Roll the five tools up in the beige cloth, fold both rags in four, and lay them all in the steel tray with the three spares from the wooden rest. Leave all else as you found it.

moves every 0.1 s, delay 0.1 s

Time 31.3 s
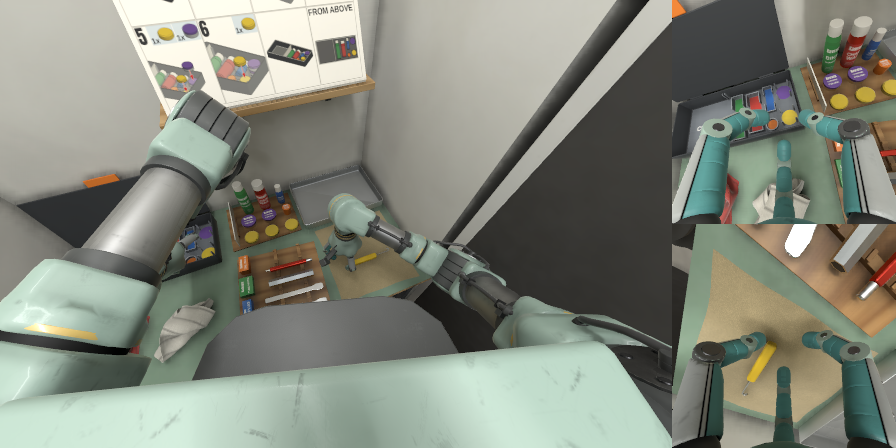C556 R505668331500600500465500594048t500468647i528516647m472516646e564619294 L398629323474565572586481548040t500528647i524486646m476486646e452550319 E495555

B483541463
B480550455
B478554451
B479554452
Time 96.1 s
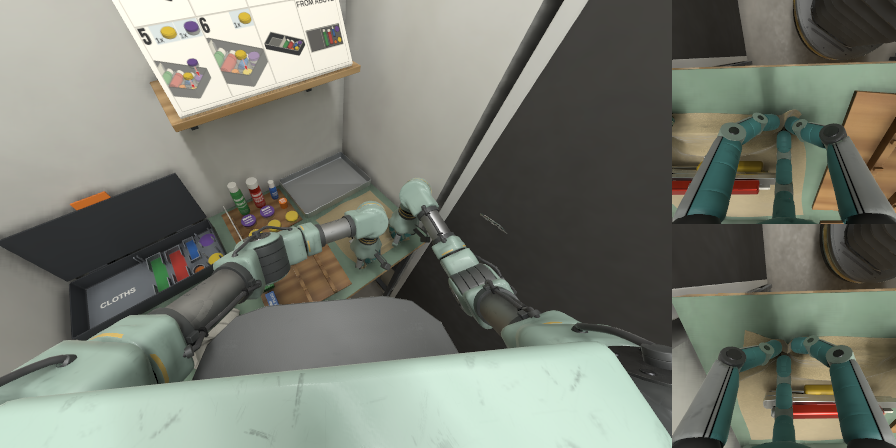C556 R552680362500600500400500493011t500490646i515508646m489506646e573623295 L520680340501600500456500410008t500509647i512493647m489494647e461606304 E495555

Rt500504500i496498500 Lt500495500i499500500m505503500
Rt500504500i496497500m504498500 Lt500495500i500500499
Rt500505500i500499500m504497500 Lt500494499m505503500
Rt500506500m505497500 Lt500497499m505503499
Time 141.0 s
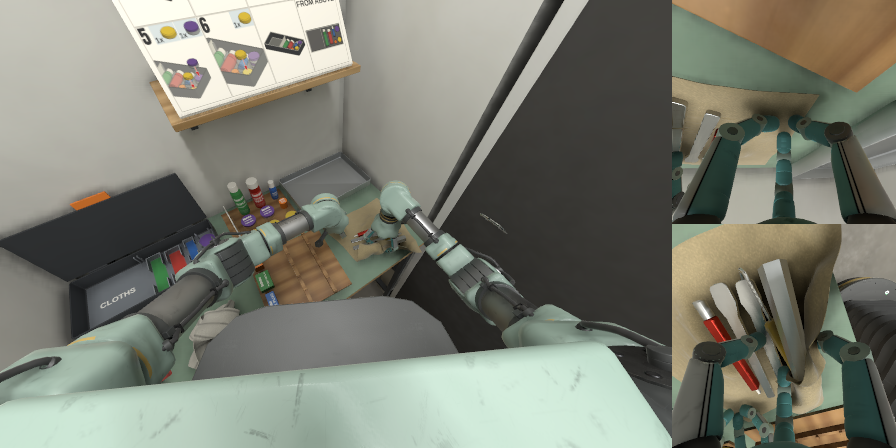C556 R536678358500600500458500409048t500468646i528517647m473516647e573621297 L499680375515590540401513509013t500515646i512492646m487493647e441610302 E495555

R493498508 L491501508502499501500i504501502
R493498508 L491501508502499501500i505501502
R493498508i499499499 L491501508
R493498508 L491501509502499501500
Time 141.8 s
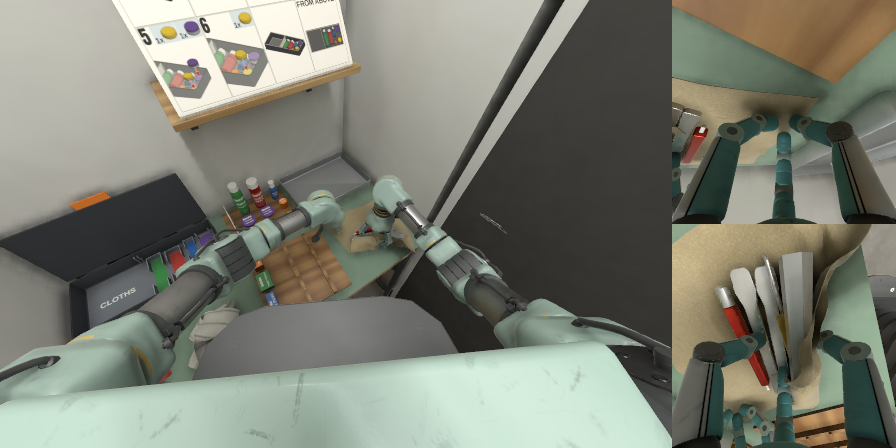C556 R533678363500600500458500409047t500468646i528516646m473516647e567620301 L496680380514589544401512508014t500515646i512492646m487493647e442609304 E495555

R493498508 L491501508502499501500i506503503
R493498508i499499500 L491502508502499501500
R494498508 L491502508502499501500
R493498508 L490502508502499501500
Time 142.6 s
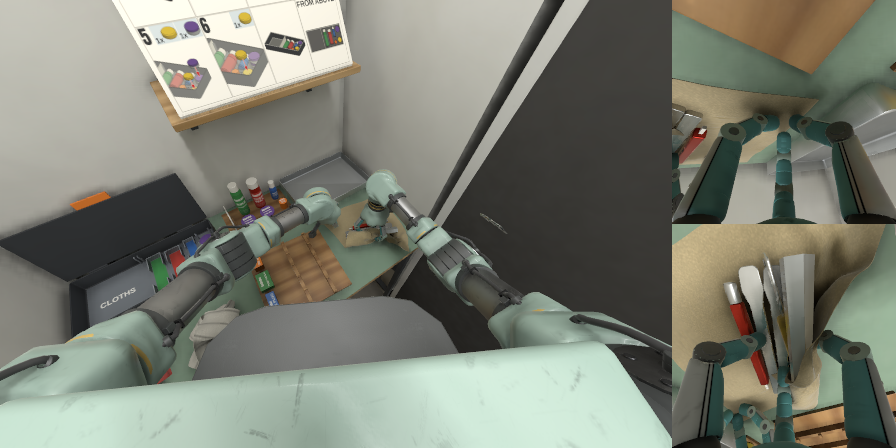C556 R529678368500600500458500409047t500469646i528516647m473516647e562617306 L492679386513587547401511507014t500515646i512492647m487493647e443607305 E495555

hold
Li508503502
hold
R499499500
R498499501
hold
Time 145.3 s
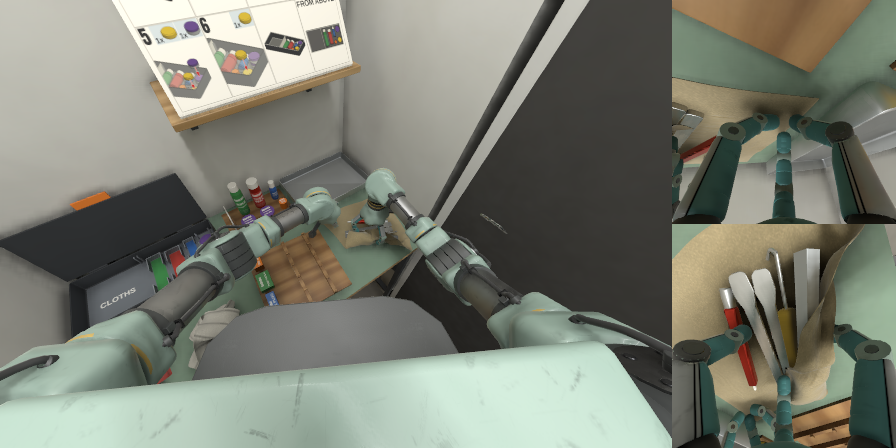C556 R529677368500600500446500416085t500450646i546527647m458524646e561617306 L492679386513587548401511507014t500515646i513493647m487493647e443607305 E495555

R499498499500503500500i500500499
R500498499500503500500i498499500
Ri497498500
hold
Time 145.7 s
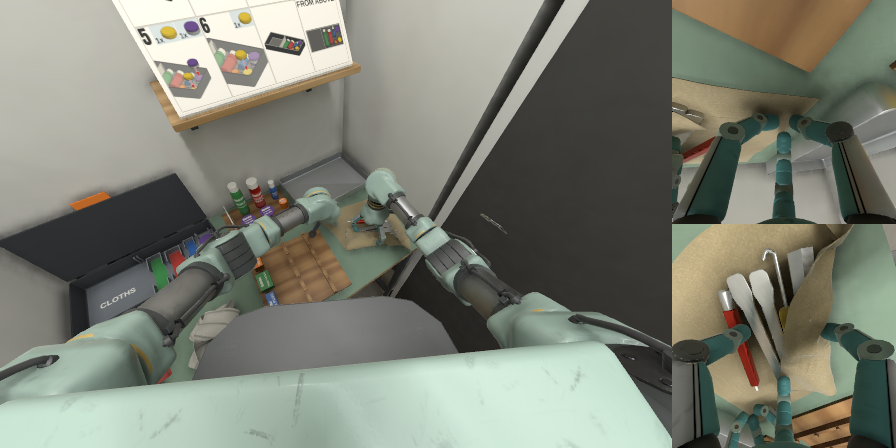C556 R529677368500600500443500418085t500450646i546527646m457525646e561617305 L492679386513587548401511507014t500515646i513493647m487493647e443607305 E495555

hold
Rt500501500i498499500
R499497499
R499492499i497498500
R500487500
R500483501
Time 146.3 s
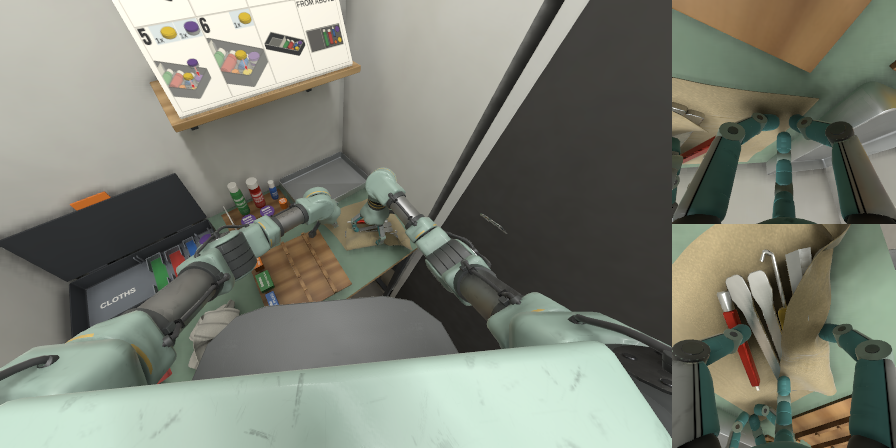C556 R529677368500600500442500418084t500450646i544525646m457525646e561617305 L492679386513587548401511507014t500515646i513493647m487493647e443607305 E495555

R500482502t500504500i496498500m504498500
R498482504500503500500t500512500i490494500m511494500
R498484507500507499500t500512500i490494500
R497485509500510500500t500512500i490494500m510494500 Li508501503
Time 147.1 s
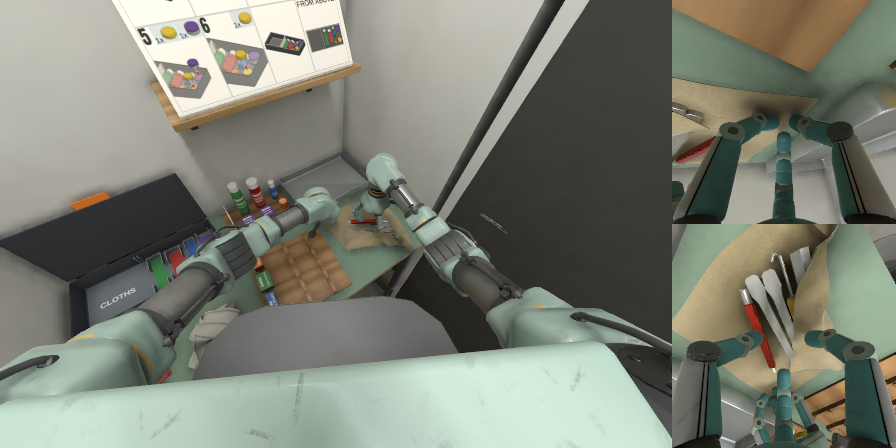C556 R528667373500600500433500426051t500465646i529516645m471517645e559613309 L492679386513587548401511507014t500515646i513493647m487493647e443607305 E495555

Rt500497502i505503503m495503503
hold
Ri507504503
hold
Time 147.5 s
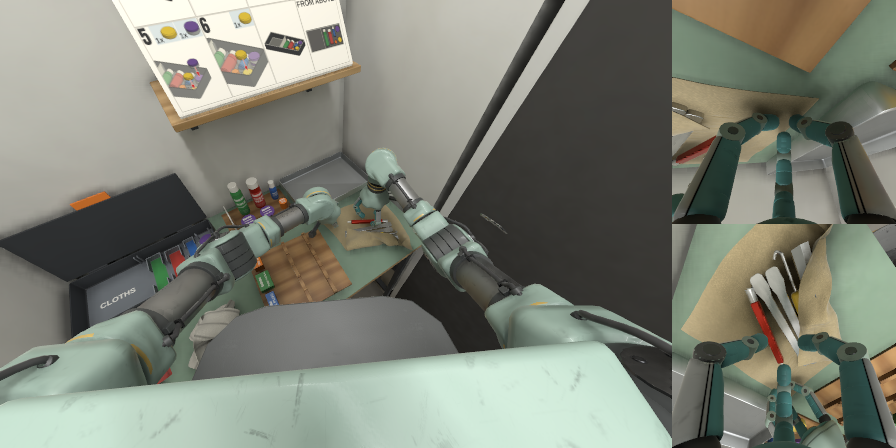C556 R528665375500600500428500430043t500469646i525514646m475515646e558611311 L492679386513587548401511507014t500515646i513493647m487493647e443607305 E495555

hold
R496504504501504500500t500505500i495497500m505497500
R494509510502508501500i496498500m505497500 Li508501502
R491513514503510502500t500505500i496498500
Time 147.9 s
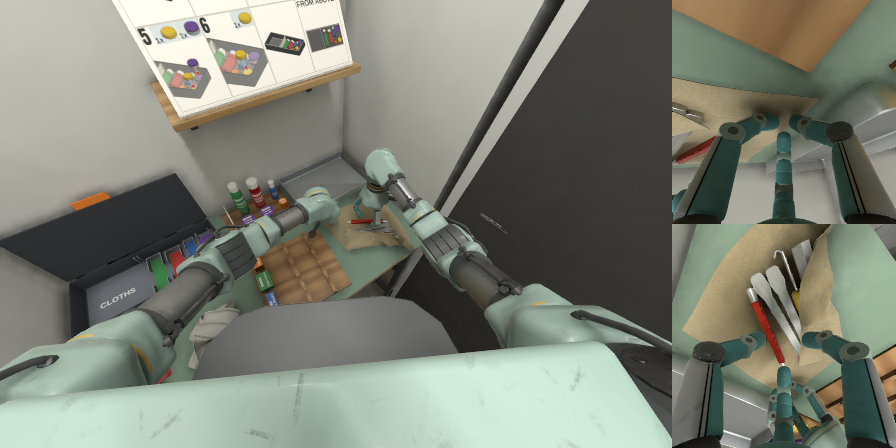C556 R527667376499600501426500433043t500470647i525514647m474515647e557611312 L492679386513587548401511507014t500515646i513493647m487493647e443607305 E495555

R491513515503511502500t500501500i499499500m501499500
R491514514503511502500t500508497i490494496m509495496
R492514512503511502500t500503500i498499500m502499500
R494514510503508502500t500507498i492495497m509495497
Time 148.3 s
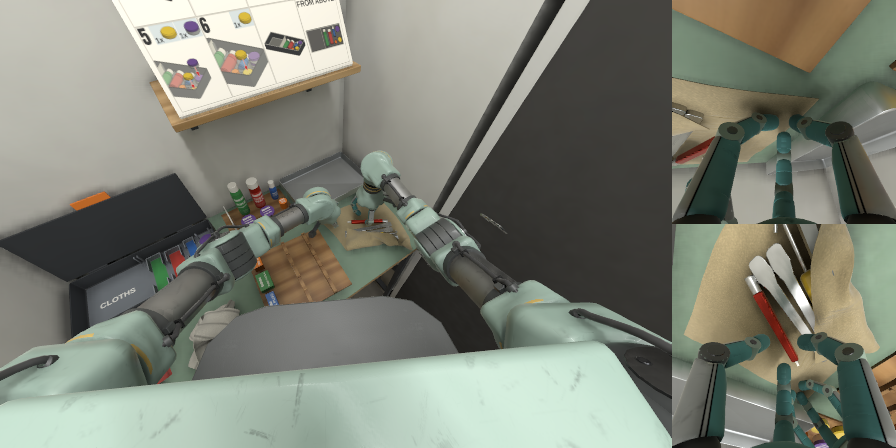C556 R524671381497600503419500441032t500475645i520512645m479512645e554609313 L492679386513587548401511507014t500515646i513492646m487493647e443607304 E495555

R495514507t500499502i503502502m498501502
R496513504m498501501
R498512502t500497501 Li508502503
R499509500
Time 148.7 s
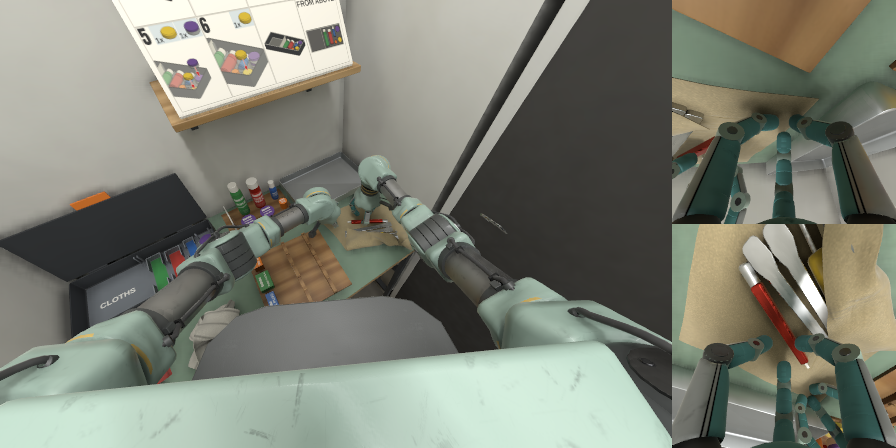C556 R523677384496600506416500446032t500476647i521512647m479512646e550607315 L492679386513587548401511507014t500515646i513492646m487493647e443607304 E495555

R499507499
R499505498
R499503498
R500501498
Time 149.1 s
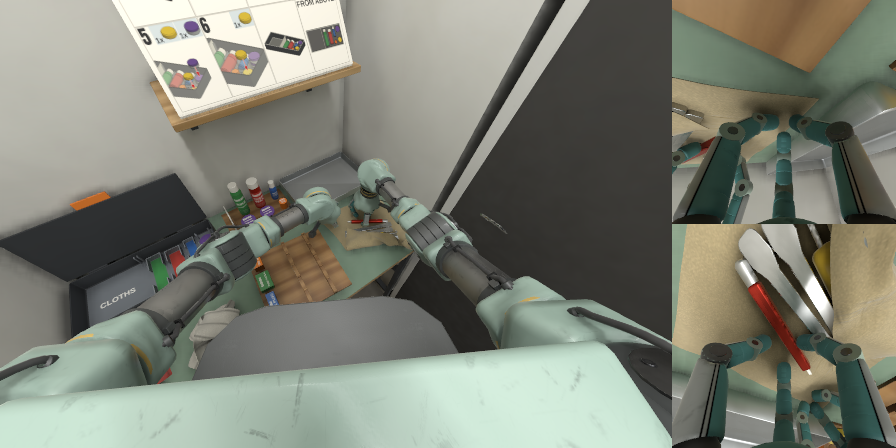C556 R522679384496600506416500446034t500475646i522513647m479512646e549606315 L492679386513587548401511507014t500515646i513492647m487493647e443607305 E495555

hold
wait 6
R500498497t500505500i495497500m504498500
R500498497499500499500
Rm504498500
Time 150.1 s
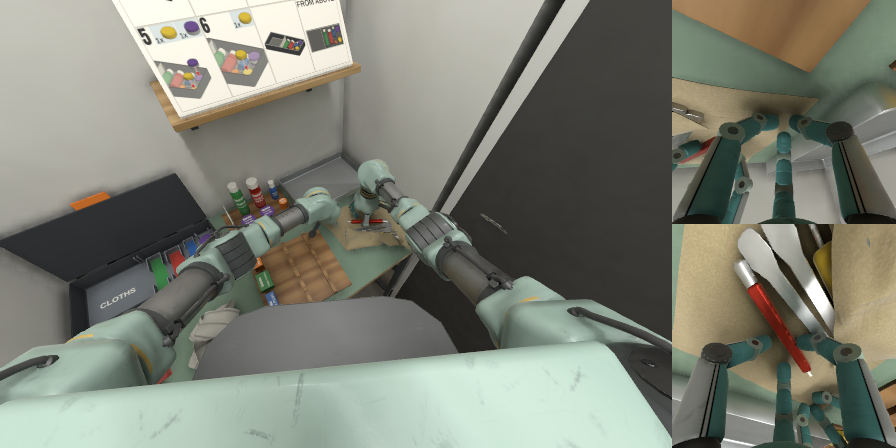C556 R523680384496600506416500446030t500477646i520512647m480512646e549606315 L492679386513587548401511507014t500515646i513492647m487493647e443607305 E495555

R499498498499500499500t500505500i495497500m504498500
R499498497499500499500t500505500m504498500
Rt500502499i496498498m503498499
R500498497499500499500t500504498i493496496m506496497
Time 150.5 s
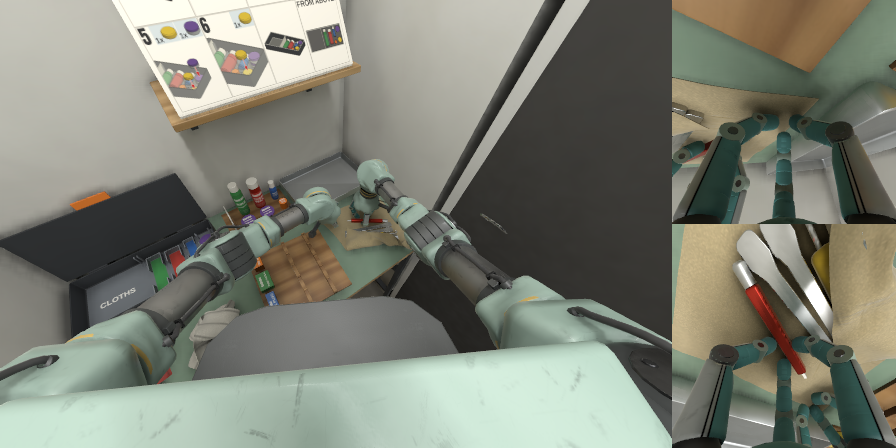C556 R522680384497600505416500446021t500482646i516509647m484510647e548606316 L492679386513587548401511507014t500515646i513492647m487493647e443607305 E495555

Rt500505497i490494494m509495495
Rm508496496
Rt500505498i490495496m507498497
Ri490494495m506500498
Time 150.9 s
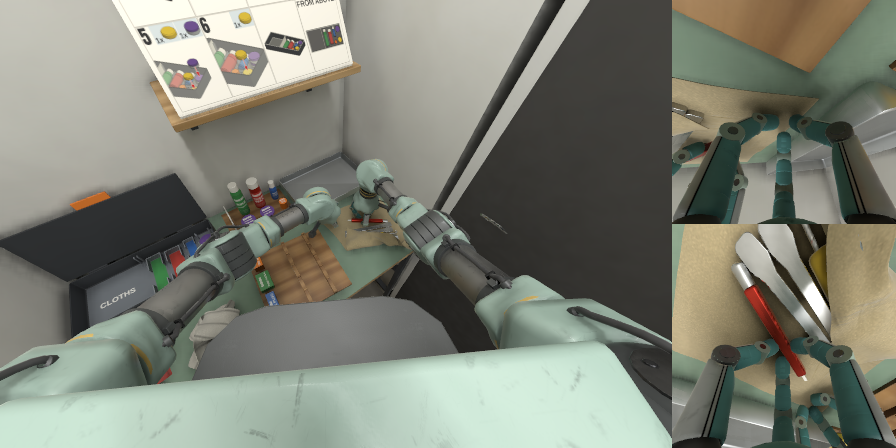C556 R523680383498600504416500446014t500485645i515508646m487505644e547605316 L492679386513587548401511507014t500515646i513492647m487493647e443607305 E495555

hold
Ri490493495
Rm506501498
Rt500504498i490492494
Rm507501498
R498498497500499500500i489492494
R495499495500496500500m507502498
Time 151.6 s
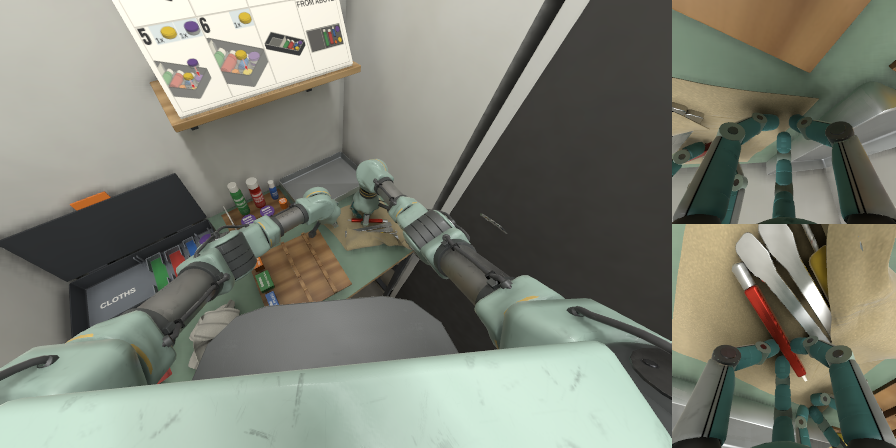C556 R523680383498600504416500446013t500486645i515508646m488505644e547605316 L492679386513587548401511507014t500515646i513492647m487493647e443607305 E495555

R492499493500493500500i490492494
R490499492500491500500
R490499491500491500500
R491498491500490500500
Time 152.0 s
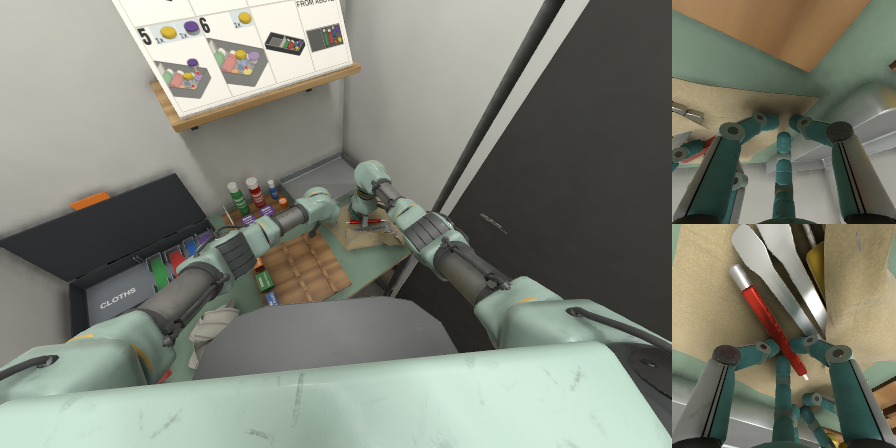C556 R520680382498600503420500440013t500486645i515508646m488505644e547606315 L492679386513587548401511507014t500515646i513492647m487493647e443607305 E495555

R493498491500491500500
R495498492500492500500i489495495m506497497
R496499492500493500500
R498499492501493499500 Li508502502
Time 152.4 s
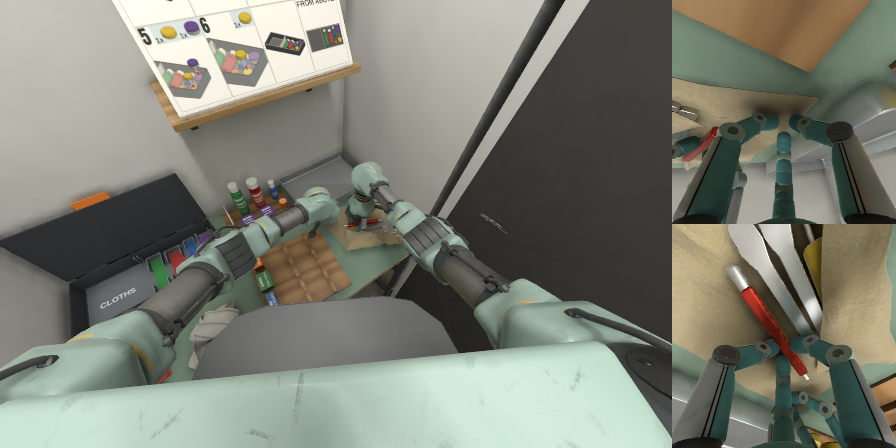C556 R518680380497600503427500432013t500486645i515508646m489505644e548608314 L492679386513587548401511507014t500515646i513492647m487493647e443607305 E495555

R499499492501493499500
R500499492500493499500
R500499492500493500500
R500499492500493500500
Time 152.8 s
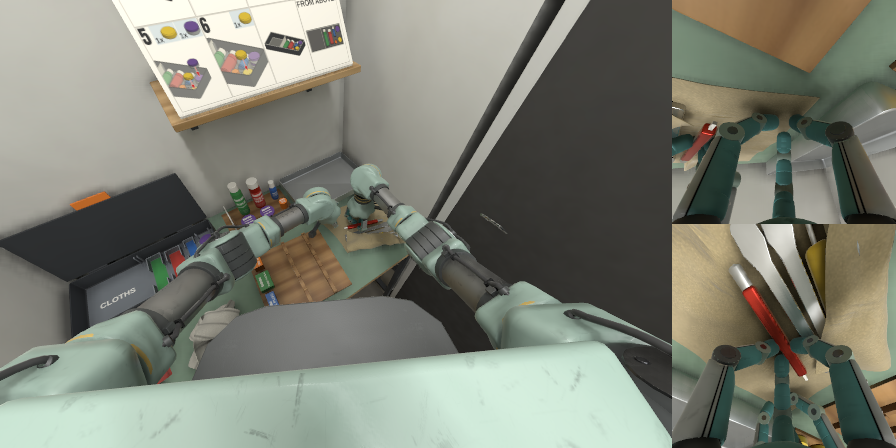C556 R518680378498600504432501426012t500486645i515508646m489503644e549610312 L492679386513587548401511507014t500515646i513492646m487493647e443607305 E495555

R500499492500493500500
R501499493500494500500t500505498i490494495m506501498
R501498493500494500500
R501498494500494500500
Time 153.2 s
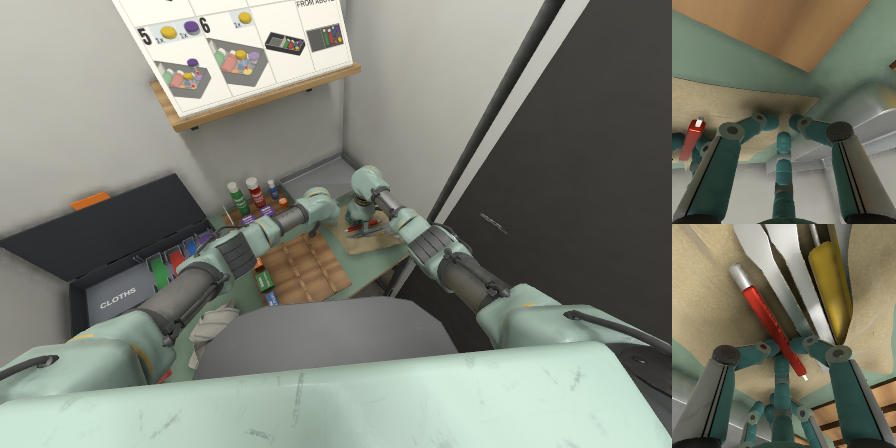C556 R518680376498600503438501421012t500486645i515508646m489503644e551612311 L492679386513587548401511507014t500515646i513492646m487493647e443607304 E495555

R501498494500494500500
R501499494500494500500 Li508502503
R501499494500494500500
R501499494500494499500
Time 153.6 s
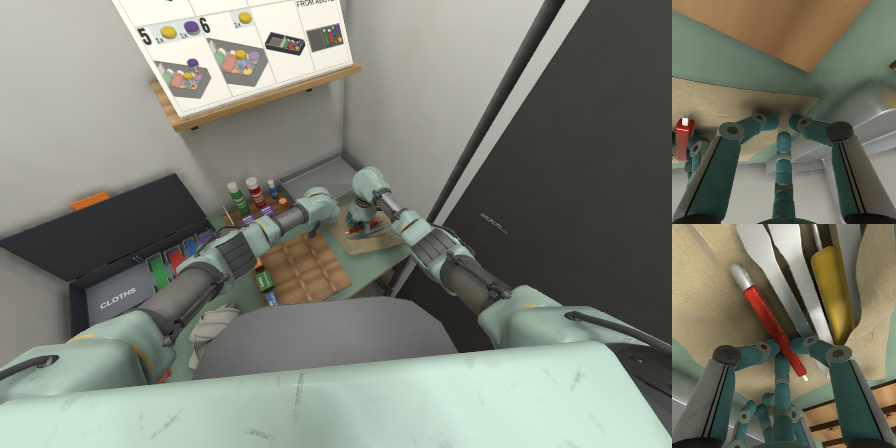C556 R519680374497600503445501417012t500486645i515508646m489504644e553613309 L492679386513587548401511507014t500515646i513492647m487493647e443607304 E495555

R501499494501495499500
R501499496t500504498i490492494
hold
hold
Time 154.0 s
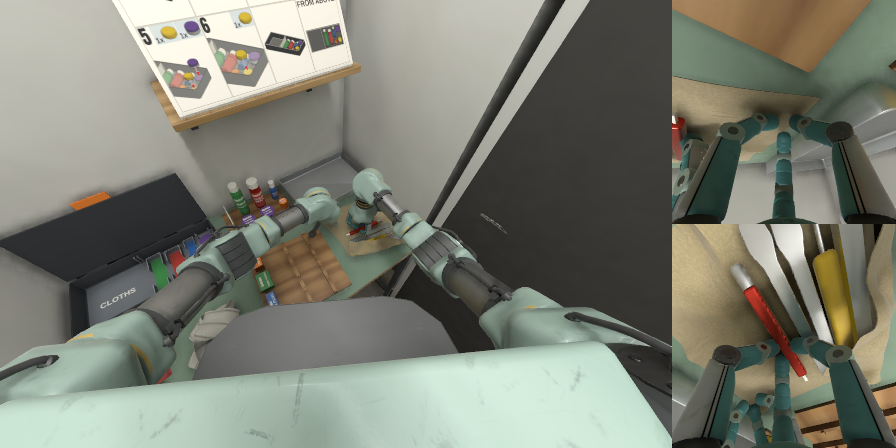C556 R519680373498600504448502414012t500486645i515508646m489504644e554614309 L492679386513587548401511507014t500515646i513492647m487493647e443607305 E495555

hold
hold
hold
hold
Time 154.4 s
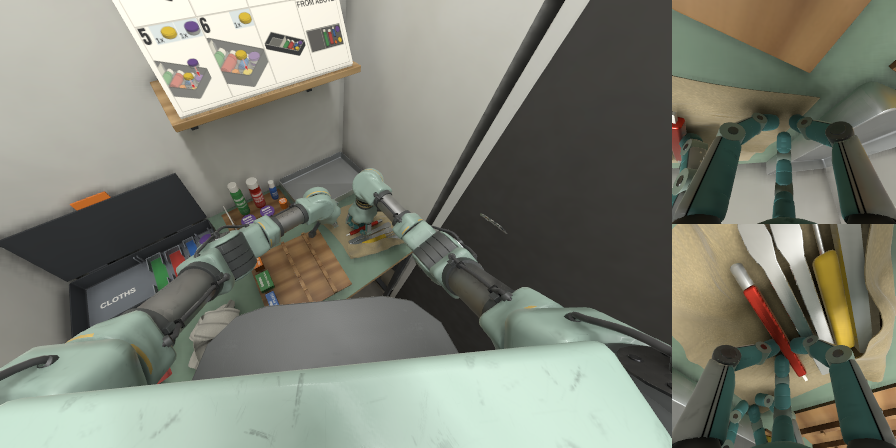C556 R519680373498600504448502414012t500486645i515508646m489504644e554614309 L492679386513587548401511507014t500515646i513492647m487493647e443607305 E495555

R501496498
R502493498499500500500
R504491496
R506490495499501500500
R509491492
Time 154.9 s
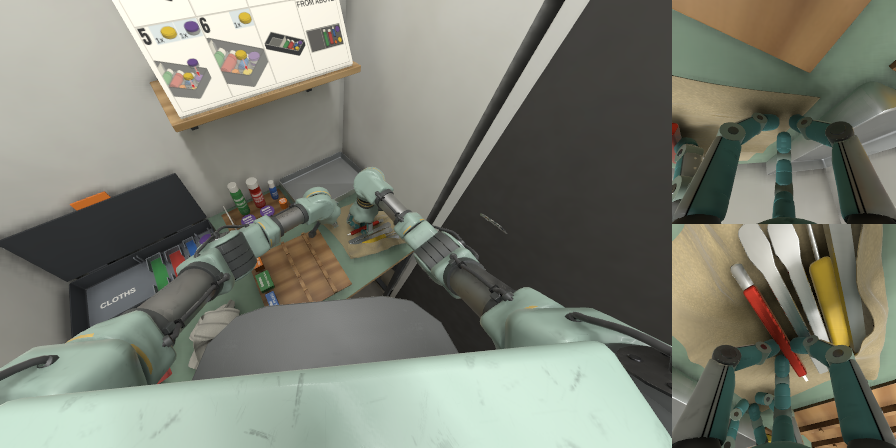C556 R520678372498600503448502415012t500486645i515508646m489504644e555615308 L492679386513587548401511507014t500515646i513493647m487493647e443607305 E495555

R512493489499501499500i490492495m506502498
R514496488499501499500
R514497488499502499500 Li509502502
R512499489i488495494m505499498
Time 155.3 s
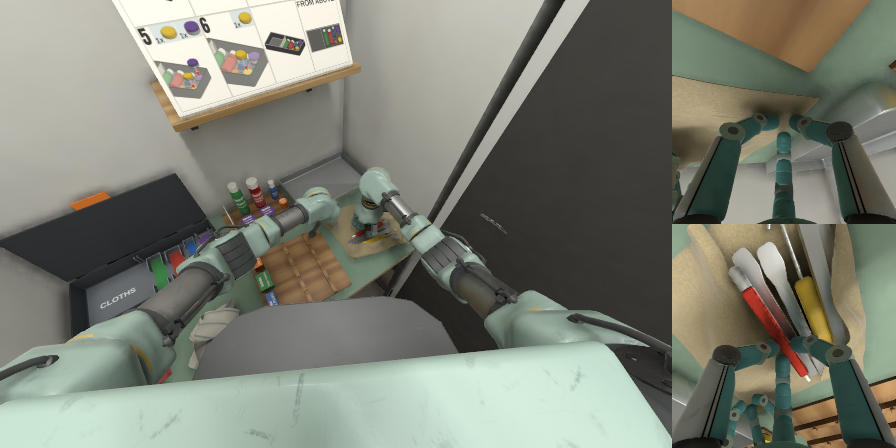C556 R525677369499600502447501415012t500486645i516508647m490504643e560617306 L492679386513587548401511507014t500515646i513493647m487493647e443607305 E495555

R509500491
R506501494
hold
R501501498i489493495
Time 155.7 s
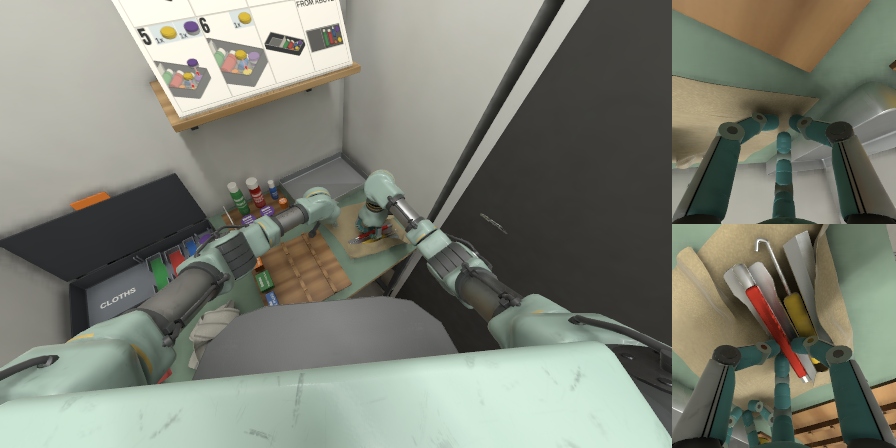C556 R527677367499600502446501416011t500486644i515509646m490503643e562618304 L492679386513587548401511507014t500515646i513492646m487493647e443607305 E495555

Ri490493495
hold
hold
R499500499499499499500m506501498 Li508502503
R499501499499498499500i491493495
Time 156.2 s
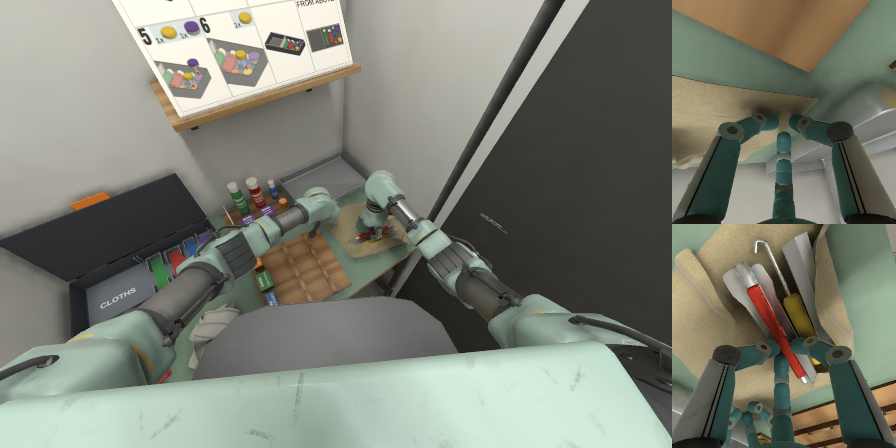C556 R528677367499600502446501416011t500486644i514509646m489503643e562618304 L492679386513587548401511507015t500515646i513492646m487493647e443607305 E495555

R499502500499497499500
R498502500499497499500t500503499i493495496m505501498
Rt500501500i497498499m502500500
R498500500t500499500i500501500m499500500
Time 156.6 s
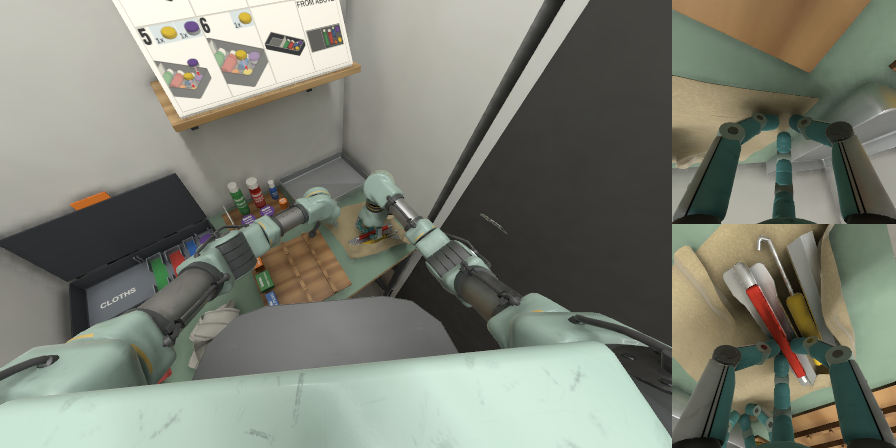C556 R527678367500600500448500414011t500486644i515509646m489503643e561617305 L492679386513587548401511507014t500515646i513492647m487493647e443607305 E495555

Rt500498500i502501500m498501500
R498499501t500496500i503502500m497502500
Rt500496500i503502500m497503500
R499499500i503502500
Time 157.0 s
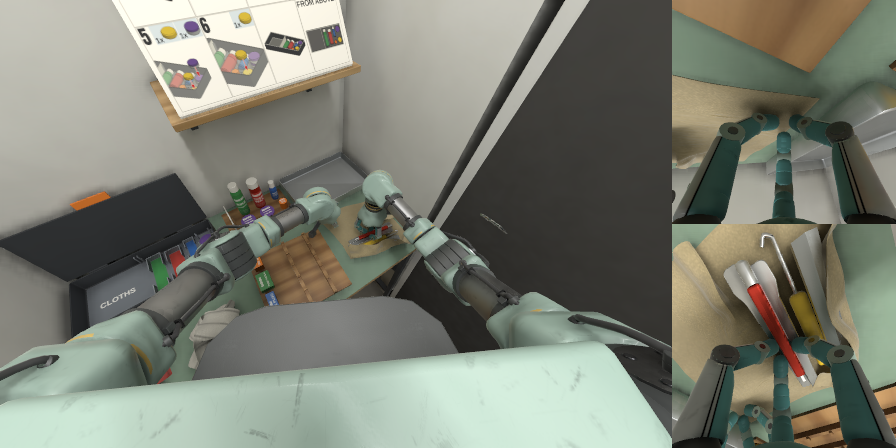C556 R527679367500600500449500414016t500484645i516510646m487503644e560617305 L492679386513587548401511507014t500515646i513493647m487493647e443607305 E495555

Rt500499500
Ri503502500
hold
hold
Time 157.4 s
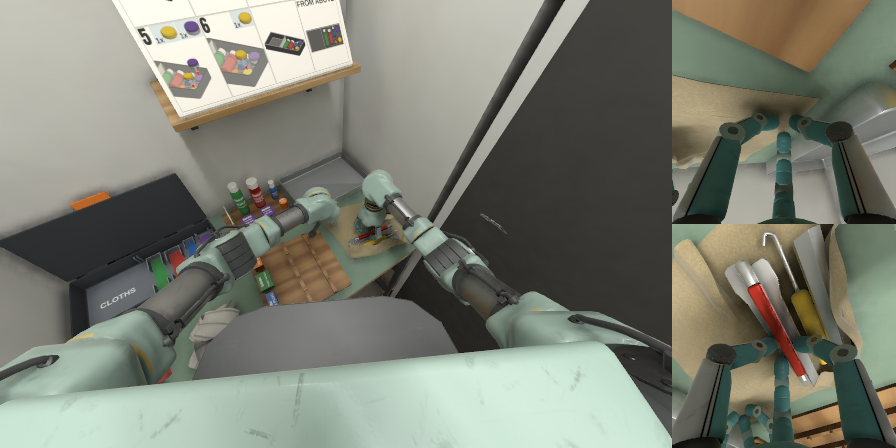C556 R527679368500600500449500414021t500481645i518511646m485505644e560617306 L492679386513587548401511507014t500515646i513493647m487493647e443607305 E495555

hold
Ri501501501
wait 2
R499493500t500497501i502501501m496504501
R500488500t500496501i503501501m495505502
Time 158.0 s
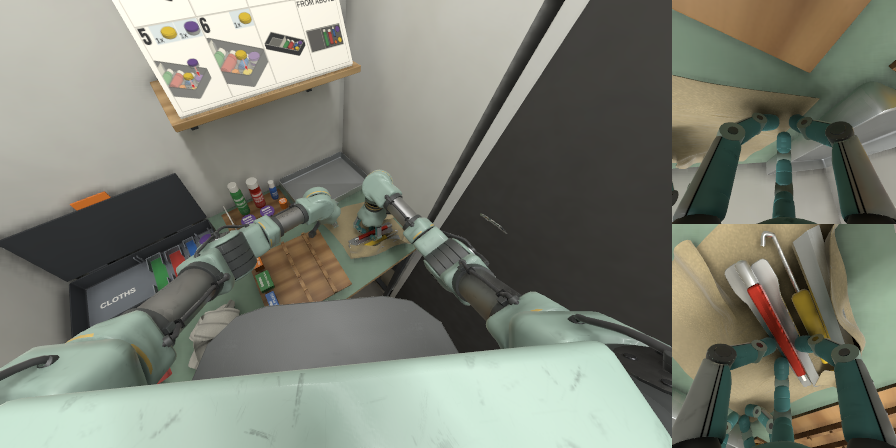C556 R527679368500600500449500414022t500481645i519512646m485505644e560617306 L492679386513587548401511507014t500515646i513493647m487493647e443607305 E495555

R500482500m495505502
R501479499500501500500t500494501i503502500m494505502
R502477497500507500500t500492501i505503500m493506501
R504476496500514500500m494505501
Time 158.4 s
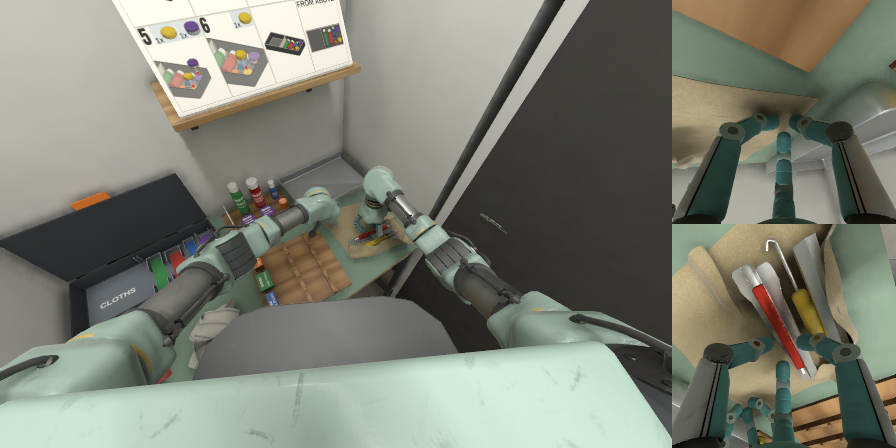C556 R527673368500600500448500414033t500476646i522513647m479511646e562616306 L492679386513587548401511507014t500515646i513493647m487493647e443607305 E495555

R507476494500520500500
R509476493500523500500t500497500i503501500m497502500e505502497
R511478491500523500500t500492500i507504500m492504500
R512481490500522500500t500492500m493504500
